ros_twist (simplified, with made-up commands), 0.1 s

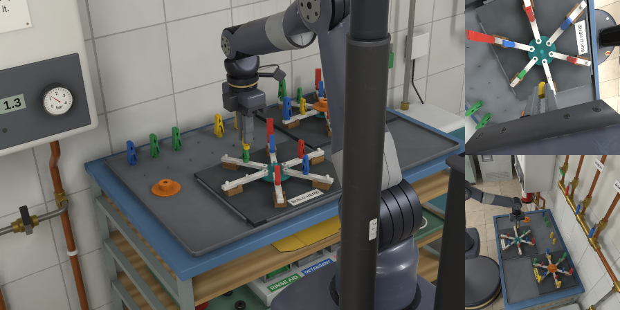R 499 -2 138, 1 0 -100, -100 -1 -1, 11. Base. Camera -599 648 772, 77 -43 -47, -51 -86 -6

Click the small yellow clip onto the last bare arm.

twist: {linear: {x: -0.039, y: 0.029, z: -0.136}, angular: {x: 0.00, y: 0.00, z: 0.00}}
gripper: {position: 0.000}
cmd_vel: {linear: {x: 0.000, y: 0.000}, angular: {z: 0.00}}
